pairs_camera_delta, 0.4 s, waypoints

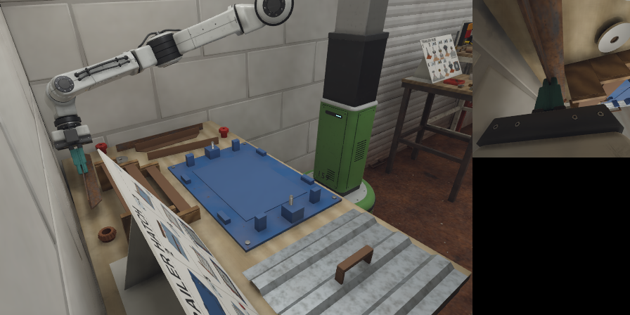R -447 36 864, 28 96 3, 87 -27 41, 3. Base. Camera 493, -4 -88 -48

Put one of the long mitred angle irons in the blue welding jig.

position x=+17 y=-67 z=-40 rotation rx=-0.4 ry=-0.4 rz=-0.1 grip=-3 | base forward=+0 left=+0 turn_left=+0.0
